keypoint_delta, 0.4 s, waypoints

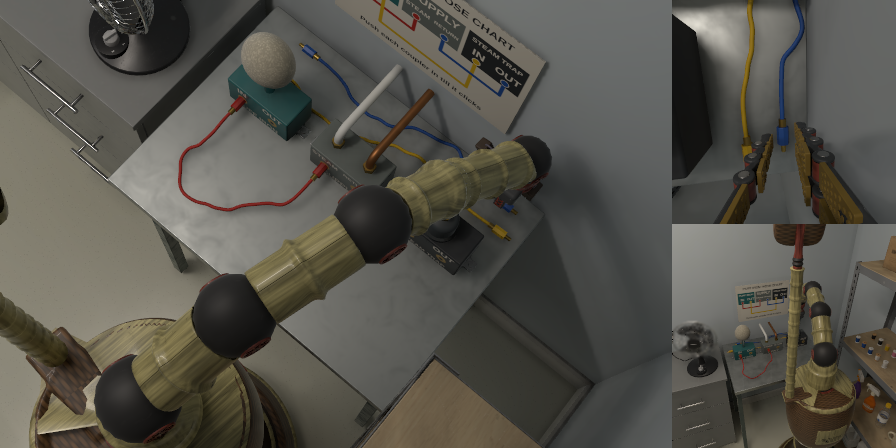R 420 1784 610, 9 99 11, 63 -15 76, 26. Camera 2681, 4 96 29, 100 -5 0

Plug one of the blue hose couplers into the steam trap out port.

R509553510492500491493505491
